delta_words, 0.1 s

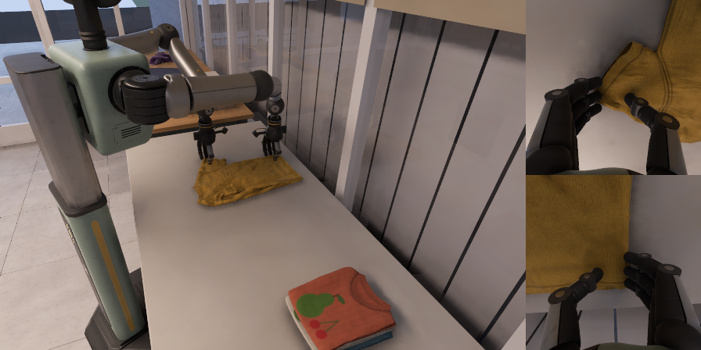R 52 729 1272, -1 100 2, -40 -2 92, 30, tips 0 -24 144, 23 24 146, 0 23 147, -23 23 146. L -234 729 1237, -2 100 2, 41 3 -91, 33, tips 0 26 144, 23 -25 146, 0 -25 146, -23 -25 146. Base. Camera 754, 0 55 83, 100 -1 0

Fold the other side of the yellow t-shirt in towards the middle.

R right 1 down 2 open 2t500499500i500500500m500501500r500500500 L down 2 away 1 tipaway 0 open 1t500501500i500500500m500500500r500500500 B500500500
